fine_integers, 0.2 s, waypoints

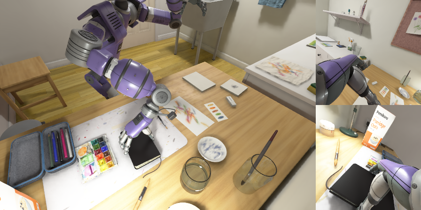R 405 -576 30, 4 -13 -99, -68 -73 7, 96, tips 15 -15 121, 21 101 125, 4 94 125, -13 96 121. L 470 55 357, 23 -76 -60, -97 -20 -11, 96, tips 15 12 123, 21 -106 124, 4 -106 125, -13 -107 122. Camera 568 -863 567, -21 68 -70, 95 30 1
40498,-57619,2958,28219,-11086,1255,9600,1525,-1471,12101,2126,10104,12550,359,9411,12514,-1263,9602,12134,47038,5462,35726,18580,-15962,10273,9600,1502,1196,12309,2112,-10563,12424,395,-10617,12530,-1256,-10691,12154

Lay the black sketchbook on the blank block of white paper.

40560,-57540,3758,28223,-11091,1265,8270,1301,-970,12201,2129,9687,12653,376,8909,12513,-1232,9256,12212,47007,5468,35730,18579,-15962,10272,9600,1500,1196,12309,2112,-10563,12425,394,-10616,12531,-1257,-10691,12154
